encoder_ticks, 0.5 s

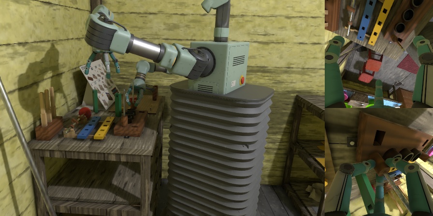R joints 71 21 -76 88 -109 84 112, 491 48 841, -15 54 -83, -22 80 56, 25, tips 0 -17 145, 20 13 147, -17 12 146. L joints 121 58 -99 108 -114 126 -86, 430 320 1059, 0 0 -100, -4 -100 0, 142, tips 0 82 147, 71 -41 147, -71 -41 147. Torso joints 300. Base. Camera -449 1154 1253, 54 -80 -29, -82 -56 3
2859,2283,1182,3050,806,2999,3325,25,0,-17,145,20,13,147,-17,12,146,3423,2708,921,3276,752,3481,1066,142,0,82,147,71,-41,147,-71,-41,147,300,0,0,2048

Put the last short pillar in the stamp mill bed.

2858,2281,1180,3049,806,3000,3324,11,0,-16,145,15,10,145,-13,11,145,3415,2696,933,3266,748,3490,1157,130,0,70,147,61,-35,147,-61,-35,147,300,0,0,2048
